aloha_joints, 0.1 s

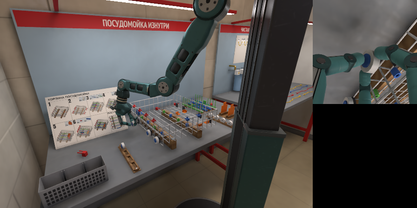R joints 15 24 69 18 -83 118, 492 -123 80, -23 -25 -94, -65 -68 34, 24, tips 0 -10 147, 21 12 152, -23 13 152. Torso joints 827. Base. Camera 105 633 505, 26 -90 -34, -96 -27 -4
[0.263, 0.421, 1.198, 0.306, -1.448, 2.053, 0.16, 0.000, -0.010, 0.147, 0.021, 0.012, 0.152, -0.023, 0.013, 0.152, 0.827, 0.000, 0.000, 0.000]

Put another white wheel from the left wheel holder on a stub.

[0.312, 0.467, 1.117, 0.318, -1.428, 1.994, 0.06, 0.000, -0.010, 0.147, 0.005, 0.003, 0.145, -0.006, 0.004, 0.144, 0.826, 0.000, 0.000, -0.001]
